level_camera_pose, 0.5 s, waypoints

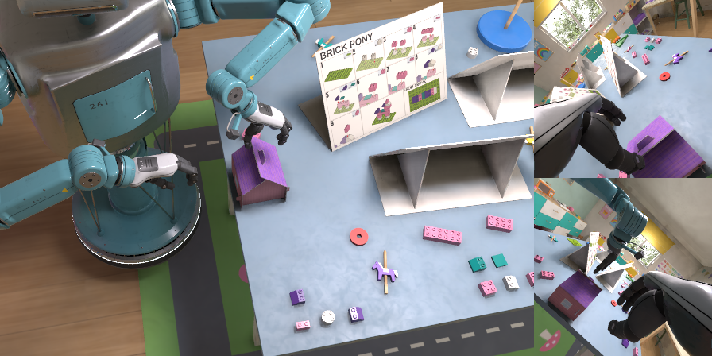R -149 1104 653, 37 93 10, 90 -38 22, 29, tips 15 25 124, 21 69 125, 4 69 125. L 43 1158 802, -7 100 -2, -97 -7 -24, 66, tips 15 -5 125, 21 -86 126, 4 -86 125. Base. Camera 1363, 4 86 52, 100 -4 0
R463776413537593510590462522029t500500500i500500500m500500500 L511789451493600498403493476066t500500500i500500500m500500500 B500500500

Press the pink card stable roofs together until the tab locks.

L522780460493600498403492476064t500498500
